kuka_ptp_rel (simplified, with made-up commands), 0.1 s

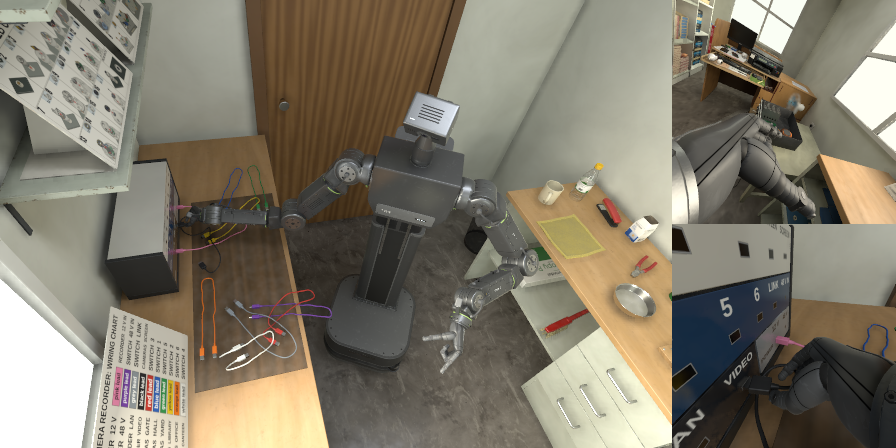R joints 11 30 71 59 -38 -51 103, 187 -824 52, 32 -56 -77, -87 -50 1, 7, tips 12 25 104, 13 53 105, 5 36 62, -8 34 55, -17 33 50. L joints -2 47 -21 128 3 -43 125, 501 181 201, 56 -74 -37, -76 -64 11, 61, tips 13 11 103, 13 -88 104, 5 -37 62, -8 -34 56, -18 -32 50. Torso joints 808. Base. Camera 1027 -56 1282, -64 -12 -76, -27 96 8

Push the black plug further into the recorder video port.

R: GRIP(1.7)
L: GRIP(60.5)
